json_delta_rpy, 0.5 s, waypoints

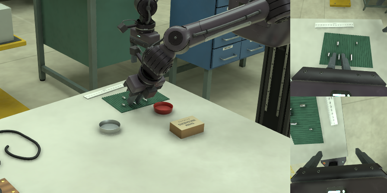R 489 -151 56, 0 0 -100, 0 -100 0, 110. L 636 -2 19, -2 -57 -82, -100 3 0, 16. Camera 1421 1093 670, -54 -72 -43, -80 59 2

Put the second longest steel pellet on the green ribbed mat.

{"right": {"position": {"x": 0.1, "y": -0.1, "z": -0.1}, "rotation": {"roll": 0.0, "pitch": -0.1, "yaw": 0.0}}, "left": {"position": {"x": -0.7, "y": 14.3, "z": 19.8}, "rotation": {"roll": 0.0, "pitch": -0.1, "yaw": 0.0}, "grip": 0.17}}
